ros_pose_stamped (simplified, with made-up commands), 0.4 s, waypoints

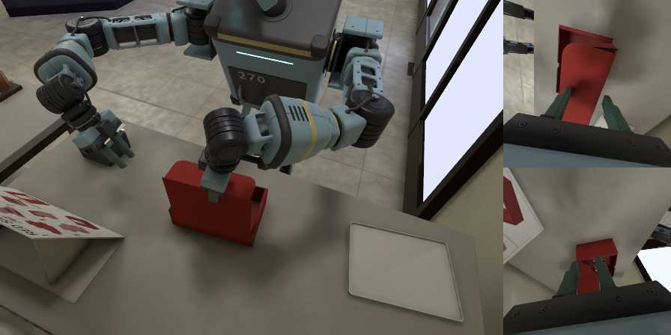R 533 -263 185, -1 52 -85, -100 -6 -2, 30. L 560 21 233, -17 -18 -97, 98 4 -18, 58. Base. Camera 937 205 778, -63 -18 -76, -32 95 4
right_pose: {position: {x: 0.5331, y: -0.2627, z: 0.1853}, orientation: {x: -0.704, y: 0.656, z: 0.190, w: 0.193}}
right_gripper: {position: 0.0301}
left_pose: {position: {x: 0.5601, y: 0.0209, z: 0.2331}, orientation: {x: -0.680, y: -0.723, z: 0.126, w: 0.002}}
left_gripper: {position: 0.0579}
base: {forward: 0.0000, left: 0.0000, turn_left: 0.000}

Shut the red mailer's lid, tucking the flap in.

right_pose: {position: {x: 0.5333, y: -0.2627, z: 0.1852}, orientation: {x: -0.704, y: 0.656, z: 0.191, w: 0.193}}
left_pose: {position: {x: 0.5247, y: 0.0198, z: 0.2032}, orientation: {x: -0.680, y: -0.723, z: 0.122, w: 0.002}}
left_gripper: {position: 0.0491}
